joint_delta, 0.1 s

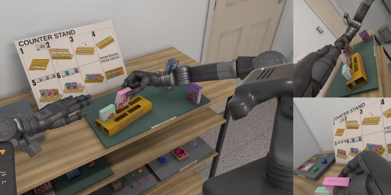R joints 123 10 -128 68 -126 -26 -50, 637 137 132, -26 88 -39, 91 36 20, 6, tips 16 32 124, 17 60 126, 6 45 63, -10 43 56, -22 41 51. L joints 62 74 -20 90 -51 76 133, 496 357 149, 23 -43 -87, -41 77 -48, 30, tips 55 -104 75, 27 -143 97, 4 -153 102, -18 -142 101, -40 -121 88. Torso joints 153. Base. Camera -110 377 697, 73 -32 -60, -40 -92 0

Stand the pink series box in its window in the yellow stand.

R498501504504503509495494t501511497i501489496m500500500r500500500l501499500 L500500500499500500500499i500500500m500500500r500497496l500501500 B500500500
